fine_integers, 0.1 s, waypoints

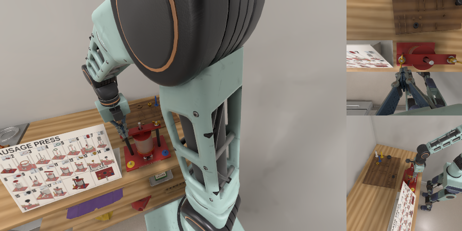R 404 180 251, 1 1 -100, 26 -97 -1, 0. Base. Camera -4 106 709, 67 -25 -70, -36 -93 0
40359,18032,25090,-31078,-4049,-133,0,0,0,0

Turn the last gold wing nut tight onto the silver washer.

40264,18664,25088,-31163,-4058,-38,0,0,40,-8
